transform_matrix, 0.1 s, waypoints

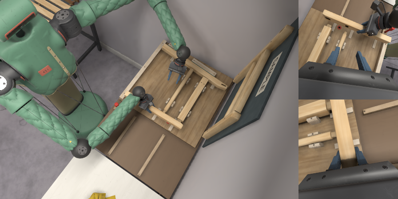R 706 259 94, 53 5 -85, 6 -100 -2, 40. L 731 463 276, 12 -53 -84, -98 -21 0, 52. Base. Camera 930 -182 1525, -18 32 -93, 81 58 4
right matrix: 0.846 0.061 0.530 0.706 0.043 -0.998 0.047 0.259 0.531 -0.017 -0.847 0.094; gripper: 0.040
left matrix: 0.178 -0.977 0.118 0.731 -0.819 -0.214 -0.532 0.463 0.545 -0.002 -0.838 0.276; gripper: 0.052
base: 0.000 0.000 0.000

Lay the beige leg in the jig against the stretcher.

right matrix: 0.846 0.045 0.531 0.706 0.036 -0.999 0.028 0.264 0.532 -0.004 -0.847 0.093; gripper: 0.000
left matrix: 0.168 -0.978 0.123 0.731 -0.822 -0.208 -0.530 0.463 0.544 -0.012 -0.839 0.276
base: 0.000 0.000 0.001
